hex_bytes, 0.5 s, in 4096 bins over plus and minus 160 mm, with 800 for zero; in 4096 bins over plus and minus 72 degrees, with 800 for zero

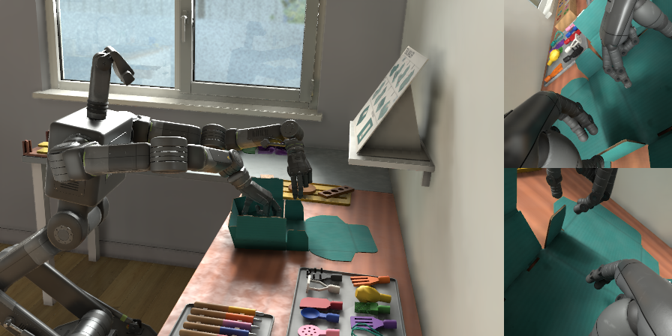R 54 685 1612, 0 99 11, 100 0 -3, 94, tips 15 -8 124, 23 101 125, 6 101 125, -10 40 66, -21 39 60. L 181 632 1714, 14 99 -6, -6 7 100, 24, tips 15 -27 124, 24 -66 125, 6 -66 125, -10 -40 66, -22 -39 60. Base. Camera 731, 1 30 95, 100 -4 0

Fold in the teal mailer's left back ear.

7D980B9BF7F880A7FE05B80080080080080080080080080080080080080080080083282F96D7FE8017F3BFB800800800800800800800800800800800800800800800800800800
